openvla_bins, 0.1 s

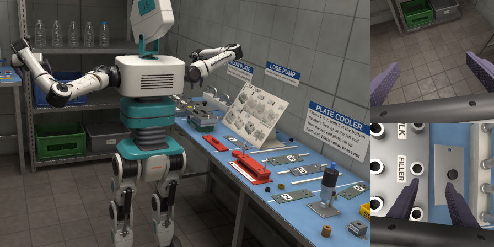R 75 -256 2520, -2 69 72, 94 -22 25, 52. L -744 -243 1842, -12 34 93, 99 -8 15, 128. Base. Camera 833, 9 -93 -36

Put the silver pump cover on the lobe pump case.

128 128 128 128 128 128 103 128 128 128 128 128 128 255 137 128 128
